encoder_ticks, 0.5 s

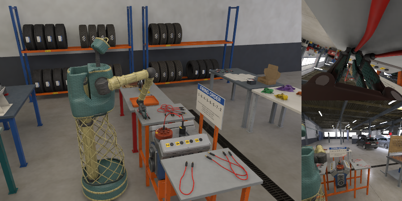R joints 102 -11 35 106 -76 -92 11, 515 -65 31, 3 -89 -46, 100 4 0, 15. Torso joints 825. Base. Camera -33 -2282 1128, 25 90 -37, 96 -27 -1
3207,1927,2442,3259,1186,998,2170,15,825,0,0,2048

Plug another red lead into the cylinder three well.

3227,1932,2450,3271,1193,1000,2163,0,826,0,0,2048
